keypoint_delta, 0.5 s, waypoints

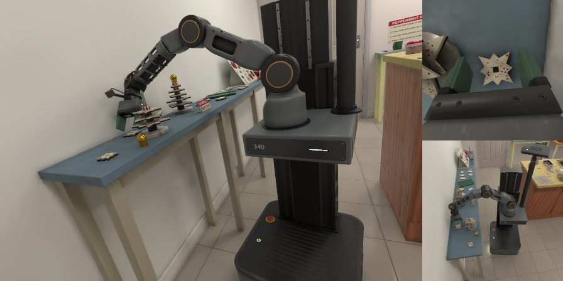R -357 142 794, -19 79 -58, -95 0 30, 73. Base. Camera 1042, -6 32 95, 98 20 0

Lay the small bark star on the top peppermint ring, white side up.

R500518500 B500500500
